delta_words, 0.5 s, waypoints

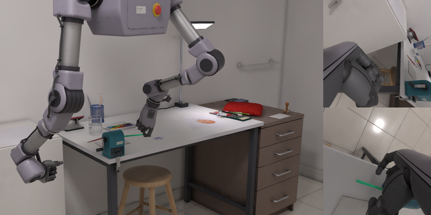R -89 544 1952, -52 59 62, 8 76 -65, 31, tips 15 15 110, 24 80 114, 5 43 74, -11 41 66, -27 38 59. L -398 609 1626, 67 8 74, 68 -47 -57, 0, tips 21 -44 80, 20 -47 125, 5 -44 74, -11 -40 67, -27 -38 59. Base. Camera 660, 0 22 97, 100 -1 0

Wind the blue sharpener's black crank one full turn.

R right 13 up 14 near 6 tipaway 0 open 1t500499500i500499498m500500499r500500500l500500500 L right 2 down 4 near 1 tipaway 0t500500500i500500500m500500501r500500500l500500500
